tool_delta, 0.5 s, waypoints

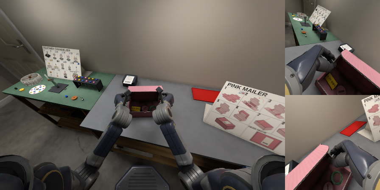R 121 461 421, -32 57 76, 92 0 39, 0, tips 17 41 124, 22 58 126, 3 52 125, -12 48 120, -27 51 109. L -93 462 412, 42 57 71, 86 1 -52, 1, tips 16 -40 124, 22 -58 126, 5 -55 125, -12 -47 120, -28 -52 110. Base. Head 0 47. Camera 1424, 0 73 68, 100 0 0

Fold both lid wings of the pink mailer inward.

R452492506512500492500t496517493i498483494m501496498r501501500l500500500 L451514511497500500499t497484493i498516494m500506497r500500500l500500500 B500500500
